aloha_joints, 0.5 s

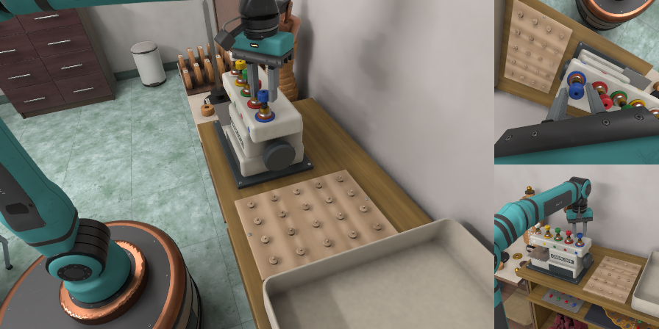R joints 17 -5 99 0 86 -43, 580 -162 228, 0 0 -100, -43 90 0, 34. Camera 300 -634 530, 32 67 -67, 87 -49 -8
[0.301, -0.090, 1.729, -0.004, 1.501, -0.749, 0.31]

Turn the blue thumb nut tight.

[0.302, -0.089, 1.728, 0.000, 1.505, -2.024, 0.31]
